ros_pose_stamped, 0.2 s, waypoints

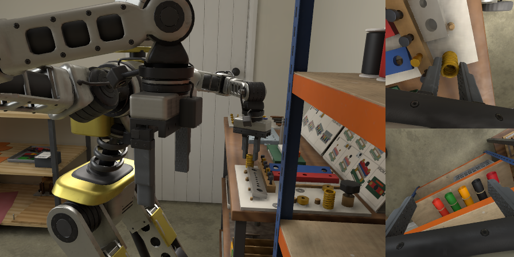R 291 -391 220, 0 0 -100, 0 100 0, 110. L 305 258 51, 0 0 -100, -97 26 0, 25. Base. Camera 464 -788 399, -31 92 -24, 94 33 2
right_pose: {position: {x: 0.2913, y: -0.3915, z: 0.2205}, orientation: {x: 0.000, y: 1.000, z: 0.000, w: 0.000}}
right_gripper: {position: 0.1100}
left_pose: {position: {x: 0.3051, y: 0.2585, z: 0.0512}, orientation: {x: -0.608, y: 0.794, z: -0.001, w: 0.000}}
left_gripper: {position: 0.0251}
base: {forward: 0.0000, left: 0.0000, turn_left: 0.000}

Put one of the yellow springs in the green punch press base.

left_pose: {position: {x: 0.3070, y: 0.2631, z: 0.0684}, orientation: {x: -0.608, y: 0.794, z: -0.002, w: 0.001}}
left_gripper: {position: 0.0004}
base: {forward: -0.0001, left: 0.0000, turn_left: 0.000}
